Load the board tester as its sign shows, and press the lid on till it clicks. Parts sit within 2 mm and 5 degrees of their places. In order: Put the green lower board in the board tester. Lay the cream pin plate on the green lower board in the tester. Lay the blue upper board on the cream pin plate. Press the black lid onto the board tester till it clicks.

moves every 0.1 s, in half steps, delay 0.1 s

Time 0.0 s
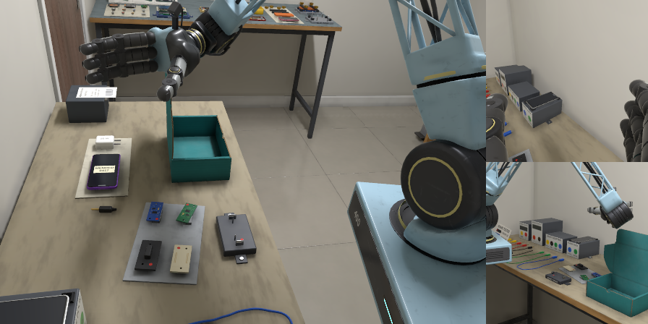C534 R453575426448510415414497552152t500408676i530590678m500590678r470590678e554483441

hold
B495500500
B482500500
B467500500
B458500500
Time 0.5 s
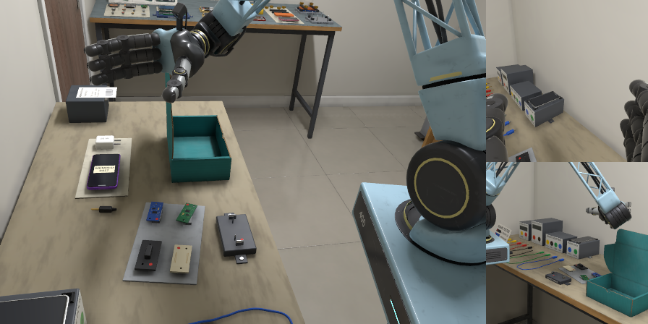C534 R462575426449510415414497551152t500408676i530590678m500590678r470590678e561483441

B459500500
B469500500
hold
hold
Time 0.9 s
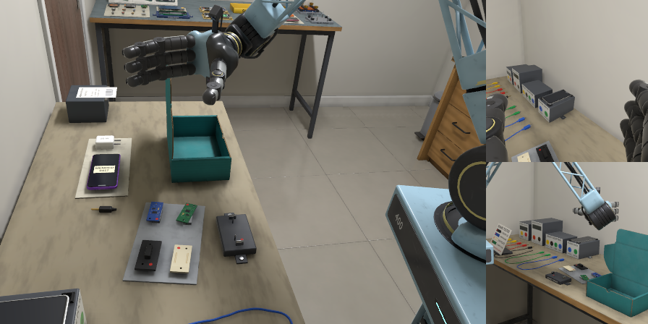C534 R474575426448510415415497552152t500408676i530590678m500590678r470590678e574483440

hold
hold
hold
hold
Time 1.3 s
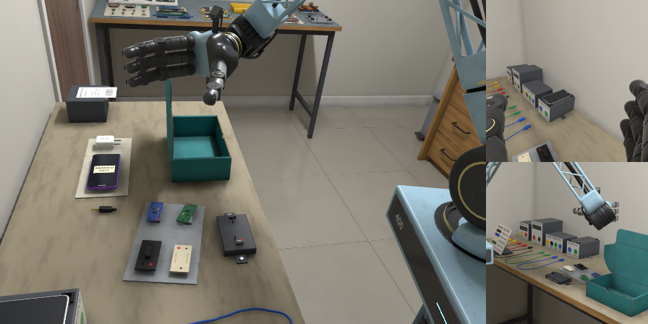C534 R473575426448510415414497552152t500408676i530590678m500590678r470590678e574483440

hold
hold
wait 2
Ri500506497r500506497
Ri500517492r500517492
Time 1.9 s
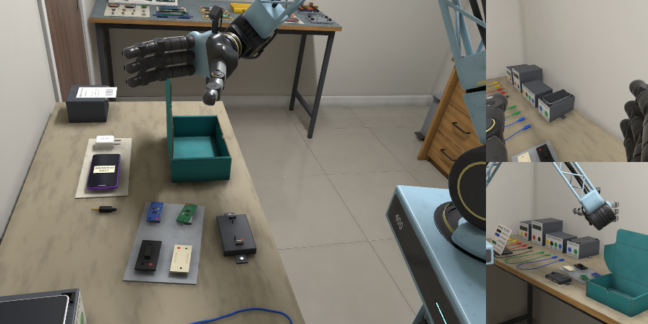C534 R473575426448510415414497552152t500408676i530590678m500590678r470590678e574483440

Ri500522488r500522488
Ri500522487r500522487
Ri500517488r500517488
Ri500513490r500513490
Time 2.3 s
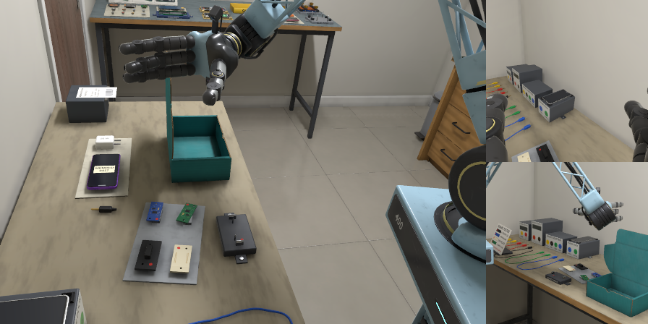C534 R473575426448510415414497552152t500407676i530615665m500590678r470615665e574483440

hold
hold
R499502498504500500500t500502500m500499500
R500506496510502497500t500505500m500495500
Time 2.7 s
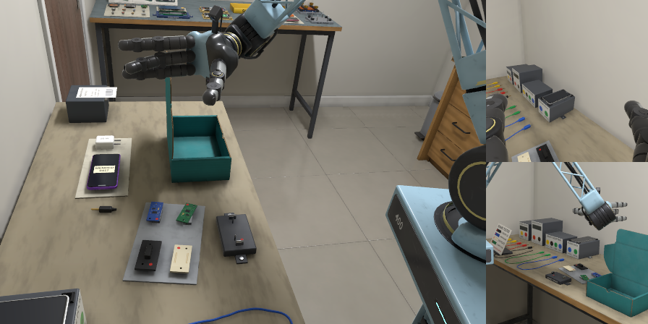C534 R473575426448510415414497552152t500407676i530624658m500590678r470624658e574483440

R500510493519504496500t500508500m500492500
R500514488525504495500t500510500m500490500
R498520485534506491500t500510499m500490499
R499526482541508490500t500509499m500490499
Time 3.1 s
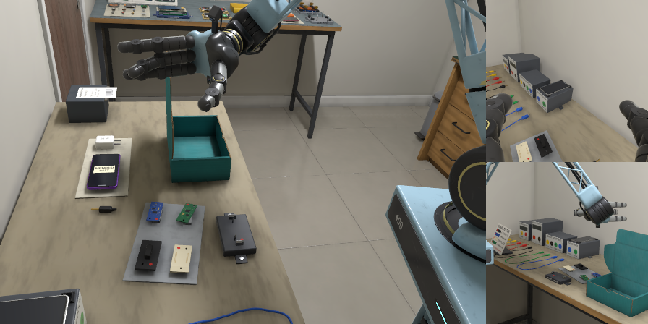C534 R472578424447524419416492553139t500417676i530624658m500580679r470624658e576477431

R501528481545508490500t500507500m500490500
R500532479545506490500t500506500m500490500
R498534480547506489500t500507500m500489500
R498538480547506489500t500507500m500489500
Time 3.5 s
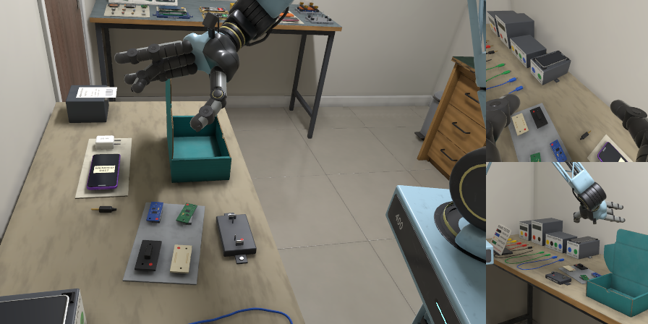C534 R472586420446552434417481553118t500426676i530624658m500567678r470624658e579469416

R501540481547506489500t500508500m500489500
R501542481546504487500t500508499m500489500
R503548482545502485500t500508500m500488500
R505554481545500485500t500509500m500488495
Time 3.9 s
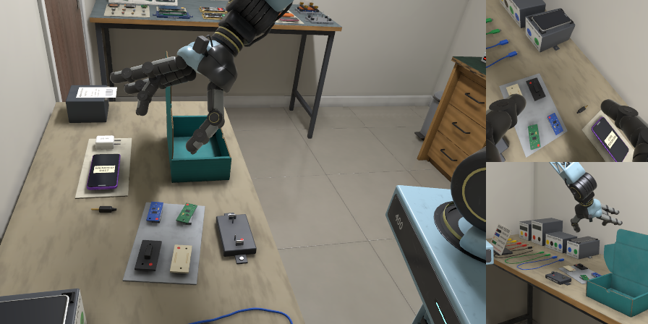C534 R472595417449574457417471548095t500435676i530624658m500553678r470624658e581465403

R505560481544498484500t500509500m500488490
R504562479543498482500t500510500m500489486
R501560481536496481500t500509500m500490487e468504482
R501556481530494480500t500509498m500491492e463510492
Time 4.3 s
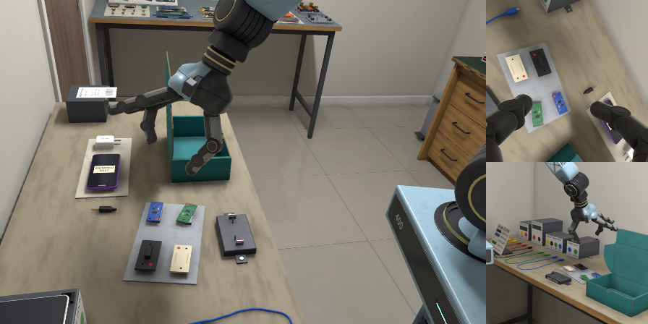C534 R473609414459589481413468537069t500445676i530624658m500537666r470624658e577465397

R502556487526492480500t500510493m500490496e452514489
R502560487524492477500t500511488m500494499e438518485
R504562495519494473500t500511485m500495500e430524488
R512562512515496470500t500510488m500497500e428528491
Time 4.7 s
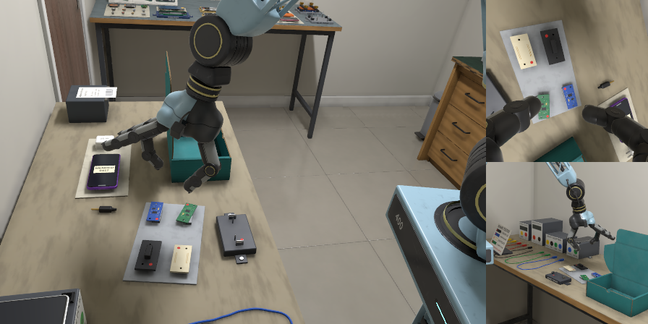C534 R474621411474597496406476526046t500458668i530624658m500527660r470624658e565468396

R517560525509496472500t500509493e430532499
R522556533503500473500t500507497e435534512
R521552536500502477500t500506500e445534521
R513546527498502485500t500498503m500499500
